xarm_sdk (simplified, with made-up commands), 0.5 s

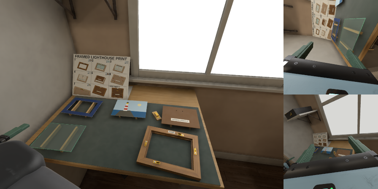R 437 -134 519, 71 69 -11, 69 -72 -7, 110. L 217 558 162, 91 32 -25, -26 1 -96, 110. Base. Head 26 35. Camera 119 38 589, 74 36 -57, 44 -90 0
right.set_servo_cartesian([437.0, -133.8, 519.2, -146.1, -82.6, 10.2])
right.set_gripper_position(850)
left.set_servo_cartesian([217.2, 557.8, 161.7, -104.4, 5.2, -72.0])
left.set_gripper_position(850)
base.move(0.0, 0.0, 0.0)
head.move(26.1, 34.9)

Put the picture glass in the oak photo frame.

right.set_servo_cartesian([437.5, -133.3, 519.3, -146.2, -82.6, 10.3])
left.set_servo_cartesian([220.4, 564.5, 124.0, -107.2, 0.1, -69.7])
